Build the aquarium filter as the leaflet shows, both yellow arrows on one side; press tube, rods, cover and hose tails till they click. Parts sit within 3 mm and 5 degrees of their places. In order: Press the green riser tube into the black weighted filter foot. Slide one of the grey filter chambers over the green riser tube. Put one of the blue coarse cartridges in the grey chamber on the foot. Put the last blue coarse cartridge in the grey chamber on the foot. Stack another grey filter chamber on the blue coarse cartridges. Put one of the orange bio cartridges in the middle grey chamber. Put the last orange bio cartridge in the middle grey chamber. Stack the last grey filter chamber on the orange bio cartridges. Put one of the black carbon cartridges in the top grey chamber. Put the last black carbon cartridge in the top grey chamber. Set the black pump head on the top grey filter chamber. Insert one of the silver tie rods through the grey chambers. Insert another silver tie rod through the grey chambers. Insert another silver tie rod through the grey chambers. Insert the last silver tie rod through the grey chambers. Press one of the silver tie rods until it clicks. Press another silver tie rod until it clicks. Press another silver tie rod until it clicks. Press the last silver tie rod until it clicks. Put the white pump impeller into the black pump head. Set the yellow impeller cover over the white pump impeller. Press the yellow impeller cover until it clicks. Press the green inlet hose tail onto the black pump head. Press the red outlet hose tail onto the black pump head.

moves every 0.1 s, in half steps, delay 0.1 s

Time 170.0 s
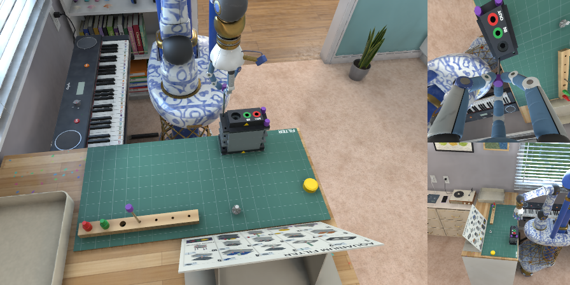C554 R511654408501600502428502430012t500486646i511506646m487507646e474582479

R500554497
R498558499
R500560500
R500560500
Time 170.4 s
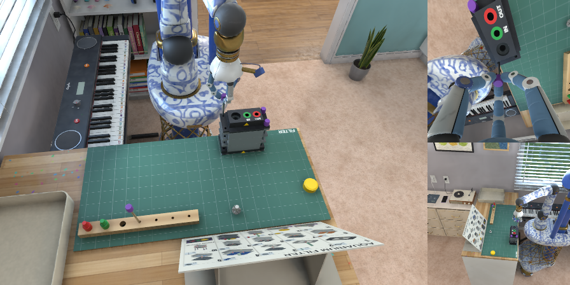C554 R511666408501600502428502430012t500486646i511506646m487507646e474582476

R500554500
R500546500
R500536500
R500526500
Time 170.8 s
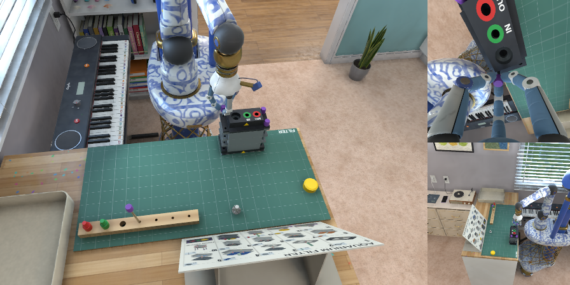C554 R511677408501600502428502430012t500486646i511506646m487507646e475581472

R500514500t500512494i486492493m515490491
Rt500510495i489494494m512492492
hold
hold
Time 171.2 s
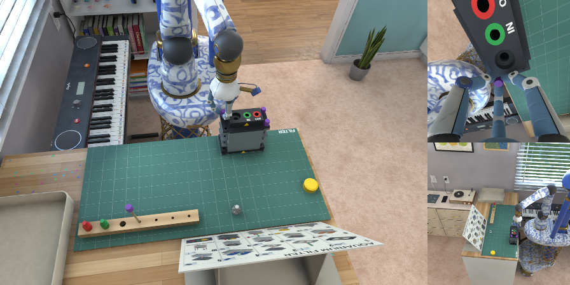C554 R511680408501600502428502430013t500486646i511506647m486508646e475581471

Rt500494499i504502499m496502499
Rt500495499i504502500
Rt500495498i504502499m496503499
Rt500496500i505503500m495503501
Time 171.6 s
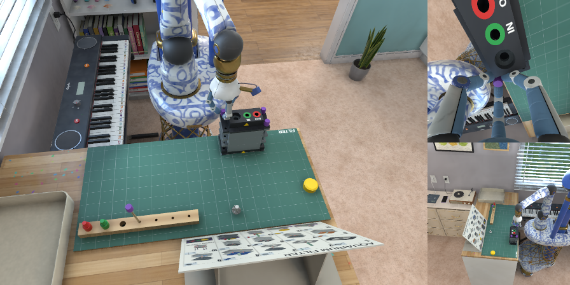C554 R511680408501600502428502430020t500482645i514508646m484509645e475581471

Rt500498501m498501501
Rt500500502i502502501
hold
Ri500500501m501500501
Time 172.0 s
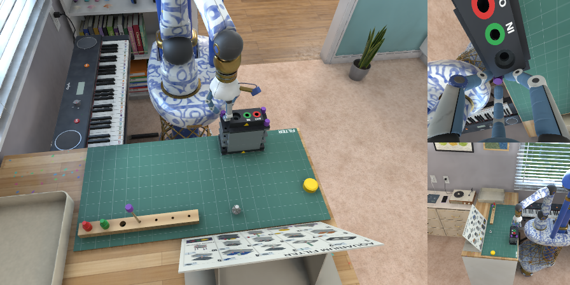C554 R511680408501600502428502430026t500480646i518511647m481511646e475581471

hold
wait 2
R500474500t500496500i503501500m498501500
R494448495t500495500i504502500m497502500
R476436473
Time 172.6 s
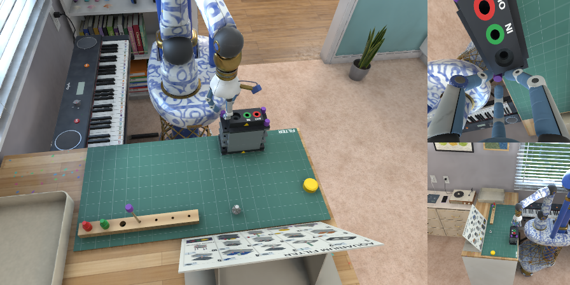C554 R511674408501600502428502430030t500477646i519511647m480512647e475581474

R455438444
R436456416502498501500
R423474401
R415490394499498502500
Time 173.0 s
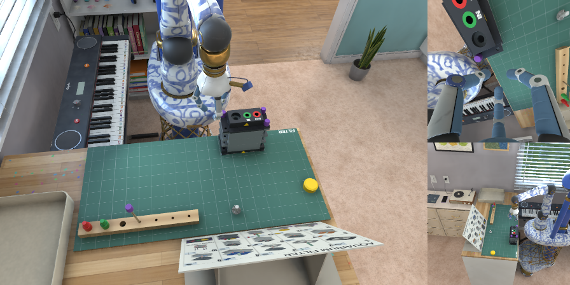C554 R498664392501600502429502429034t500475646i521512647m479513647e474581466

R412500392497496500500
R415504392
R415508392499498502500
R413510390496498502500
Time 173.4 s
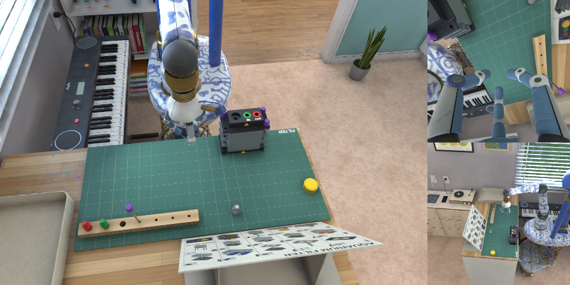C554 R480665369501600502431502428034t500475646i521512647m479513647e472585447

R413510390496496502500e469534407
R414510393
R414516393497498500500
R420524398
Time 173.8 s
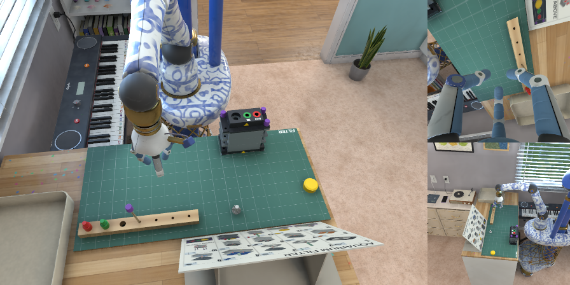C554 R461667345501600501432501426034t500475646i521512647m479513647e465594426

R426530406497498500500
R447536432
R468538460
R486528482
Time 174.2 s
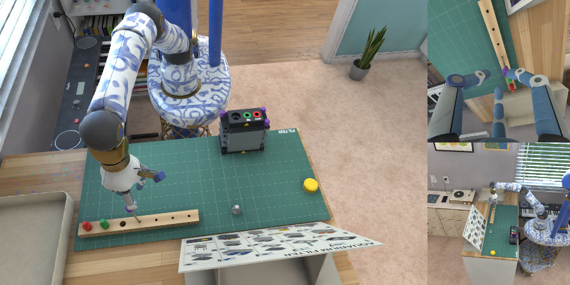C554 R449674331501600500433501426034t500475646i521512647m479513647e460607411

R495518493
R498510499
R500506500
hold
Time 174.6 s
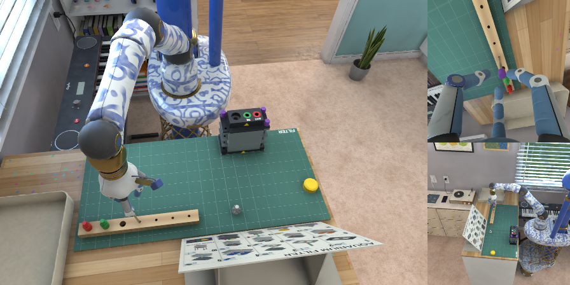C554 R448677330501600500433500426034t500475646i521512647m479513647e460607410

hold
hold
R494514495504500495500
R489526488507500491500
R490528490506500492500
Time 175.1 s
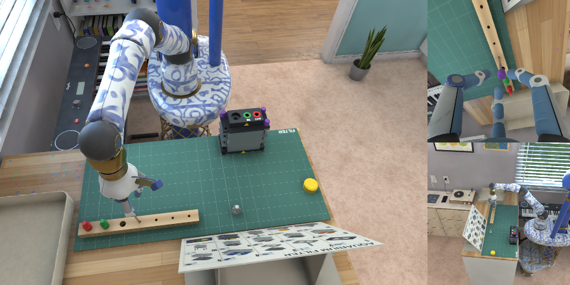C554 R448679329503600502433503426034t500475646i521512647m479513647e458611407

R497522498
R500516500
R500514500
R500510500
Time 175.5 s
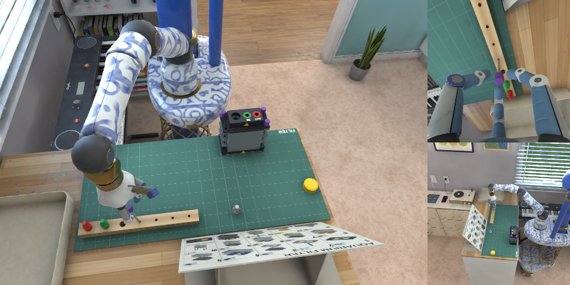C554 R447683328505600503433506426034t500475646i521512647m479513647e457613406

hold
hold
hold
Rt500504500i495497500m504497500
hold
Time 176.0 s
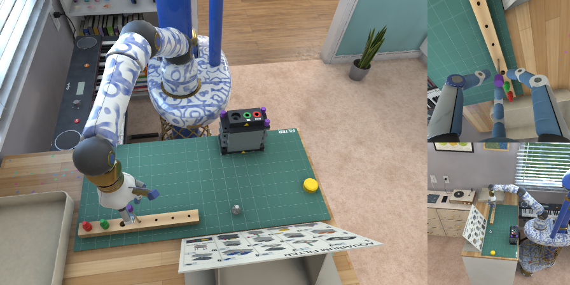C554 R447684328505600503433506426032t500476646i521512647m479512647e457613406

Rt500504500i495497500m504497500
Rt500504500i495497500m505497500
Rt500504500i495497500m505498500
Rt500504500i495497500m505498500
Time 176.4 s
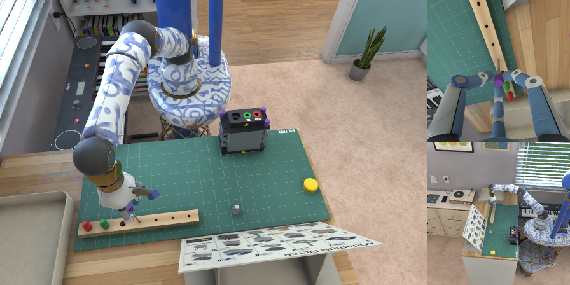C554 R447684328505600503433506426019t500481646i514508647m485509647e457613406

Rt500504501i495497500m505497500
Rt500504501m502498500
Rt500504498i492496496m507496496
Rt500510494i486492491m514492491
Rt500515491i480489486m520489487
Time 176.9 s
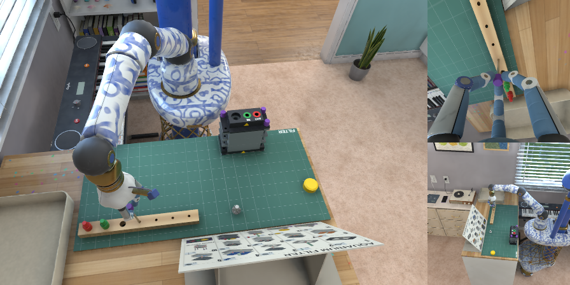C554 R447684328505600503433506426014t500484647i511507647m487507647e457613406

Rt500514492i482490487m519490488
R500488500i482490488m518490488
R500468500
R499452502
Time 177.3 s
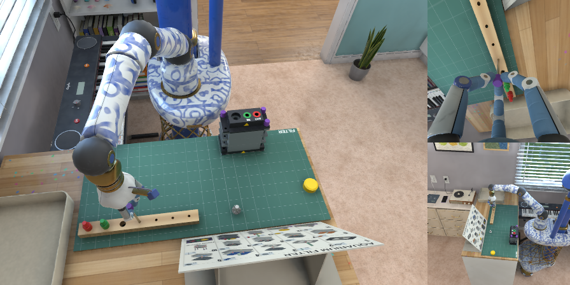C554 R447683328505600503433506426012t500484646i511506646m488507646e457613406

R500442503
R510428510501498498500
R524408524500494500500
R544402545499486502500
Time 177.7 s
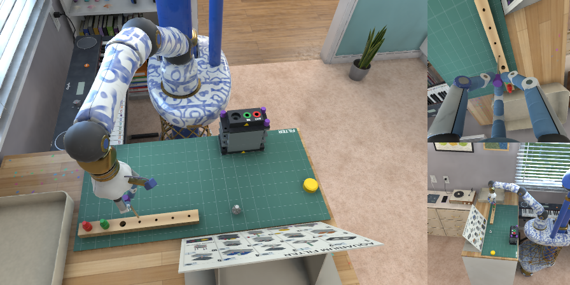C554 R448668330506600503434506425012t500484646i511506646m488507646e459609409

R563412568499478502500
R578430582499472502500
R587448590500468503500
R591460595500468503500
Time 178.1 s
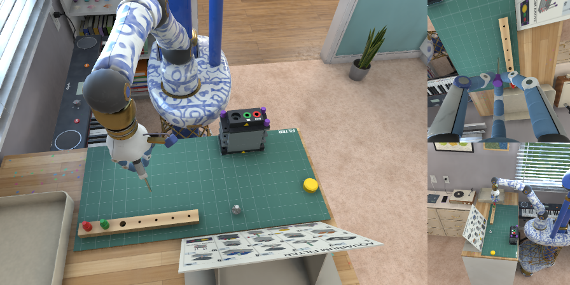C554 R463651344503600502448503415012t500484646i511506646m488507646e466594427

R594470597499466502500
R594474600500466500500
R594476597500466500500
R594478597499468502500
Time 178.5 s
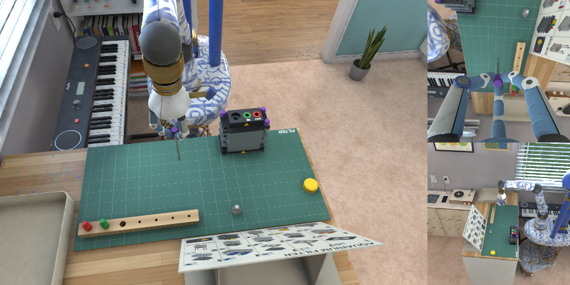C554 R483644365501600501471501404012t500484646i511506646m488507646e472584448

R595480599499468502500
R592486596500472500500
R589496591501480498500
R573508576501488498500
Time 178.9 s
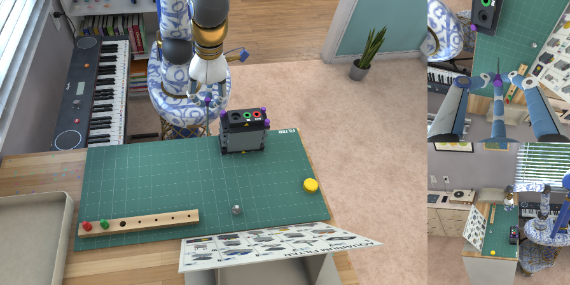C554 R503640386500600499492499400012t500484646i511506646m488507646e475581465

R550522553501494498500
R527526527
R511522509m517489489
R503516502500498500500
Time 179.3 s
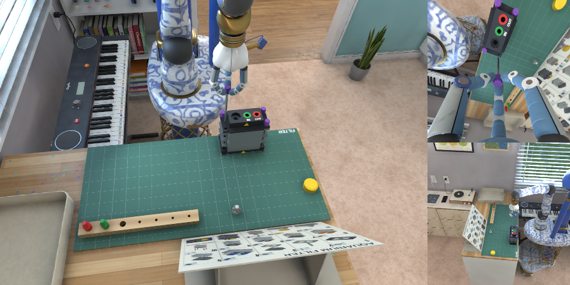C554 R513644396500600499496499400012t500484646i511506646m488507646e476581469

R500508500
R500504500
hold
hold
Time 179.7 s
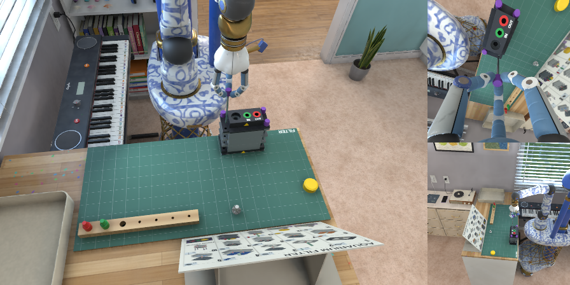C554 R513646396500600499497499400012t500484646i511506646m488507646e476581469

hold
R499516494503500500500
R499534492
R499536492503502500500
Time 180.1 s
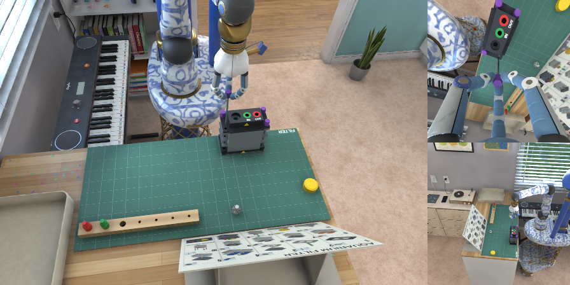C554 R513650395501600501497501400012t500484646i511506646m488507646e476581467

R498526499
R500514500
hold
hold
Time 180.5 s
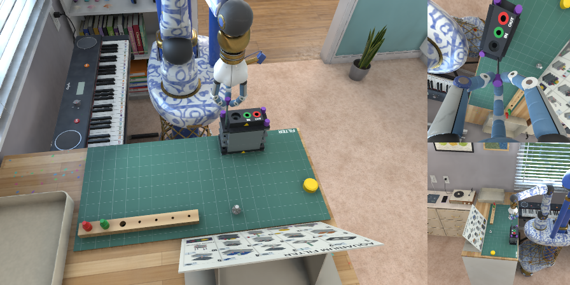C554 R513654395501600501496501400012t500484646i511506646m488507646e476581466

hold
R500520500
R500542500
R500554500
R500558500
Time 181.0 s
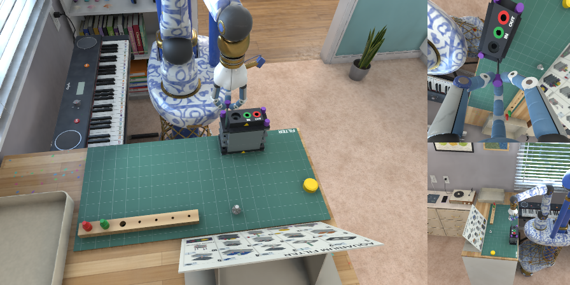C554 R513660395500600501496501400012t500484646i511506646m488507646e476581465

R500560500498498499500
R501560498
R500554500
R500546500t500514492i483490489
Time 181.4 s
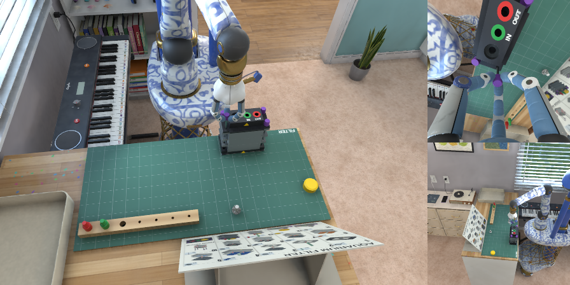C554 R513673395501600501497501400012t500484646i511506646m488507646e476582461

R500536500
R500524500
R500512500
hold
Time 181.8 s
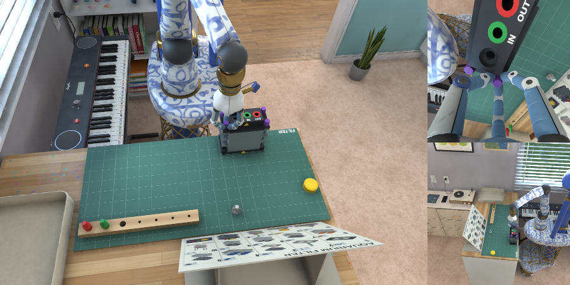C554 R513680395501600501497501400012t500484645i511506646m488507646e477582459

hold
hold
Rt500493500i504502500m496502500
Rt500494499
Rt500494499i504503500
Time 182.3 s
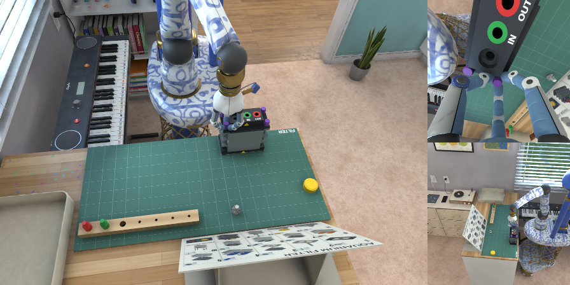C554 R513680395501600501497501400018t500480645i513506646m486507646e477582459

Rt500497500i504503500m496503500
Rt500501501i504503500m496503500
Rt500504501i502501500m498502500
Rt500506501
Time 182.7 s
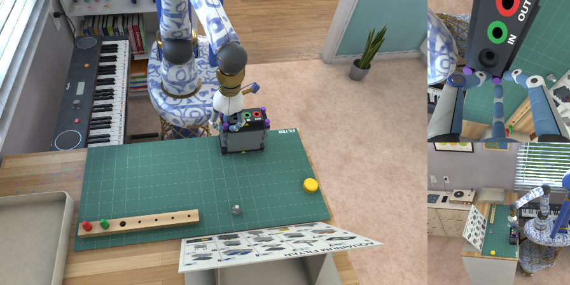C554 R513680395501600501497501400025t500479645i517509646m482510646e477582459

Rt500503500
hold
Rt500500498
Rt500499498
Rt500499498
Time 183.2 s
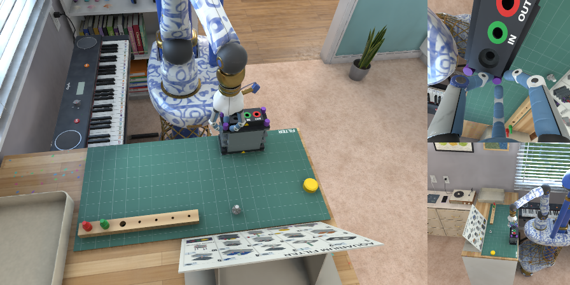C554 R513680395501600501497501400024t500481645i517509646m482511646e477582459

R498496499t500499499
R500480500t500500501
R500466500
R500474500t500500502i500501500
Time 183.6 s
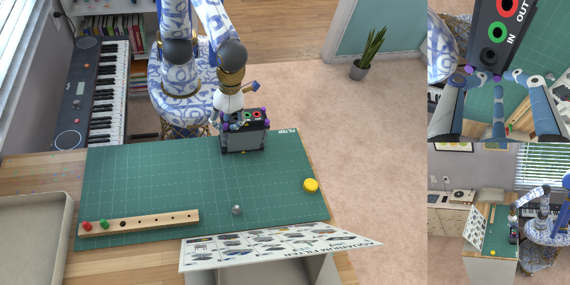C554 R513676395501600501497501400024t500480645i517509646m482511646e476582460

Rt500499502i501501501
hold
Rm500500501
Rt500505502i496498501m504498501
Rt500506501
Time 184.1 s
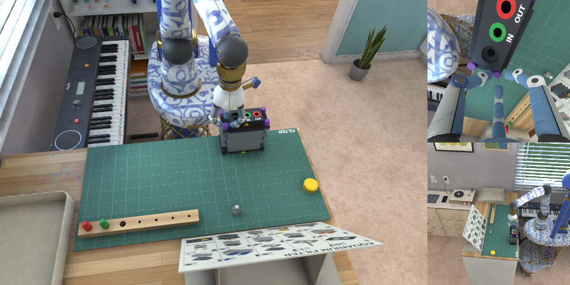C554 R513675395501600501497501400026t500479647i518510647m482511646e476582461

Rt500507500i495497500m504498501
Rt500510498i494496499m505497500
Rt500510497i493496498m506497499
Ri493496497m506496498
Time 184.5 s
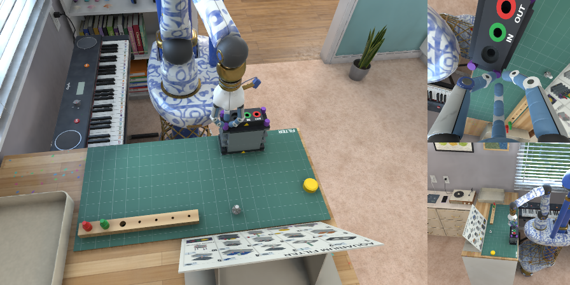C554 R513675395501600501497501400010t500490647i512506647m487508647e476582461

Ri493496497m507496497
Rt500502499i495497498m506496498
Rm505497498
hold
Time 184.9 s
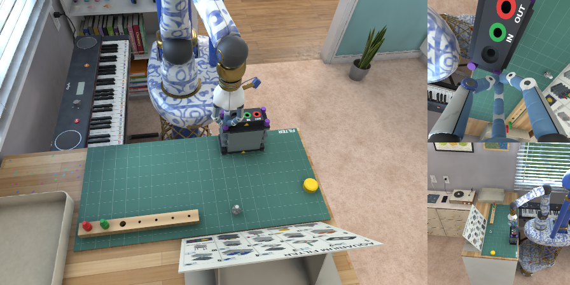C554 R513675395501600501497501400000t500494645i507504646m493505646e476582461

hold
R497498500500524500500
R496498502501544498500
R496510502501536498500
R499524502500516500500
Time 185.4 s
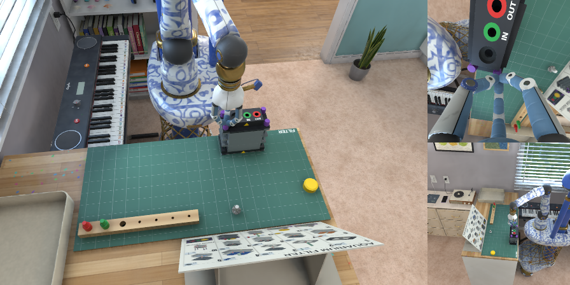C554 R512675395502600501477501403000t500494645i507504646m493504646e476582461

R500528500
R500526500500502500500
R500528500t500503499i492495496
R500522500t500504500i489492494m504497498
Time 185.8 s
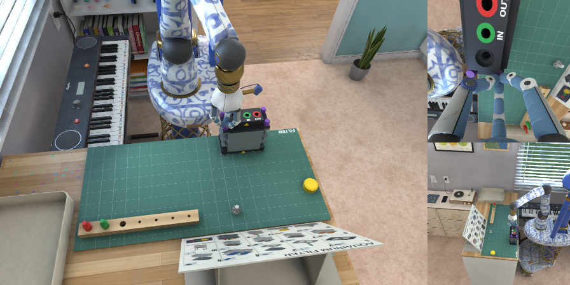C554 R512678395502600501472501404000t500494644i508505646m493505646e476582460

R500504500t500505500i486490492m507494496
R499484504500502500500t500506499i483488490
R496476525500516500500t500507498i480486487m505496498
R493476551500530500500t500504498i492494495m504498498
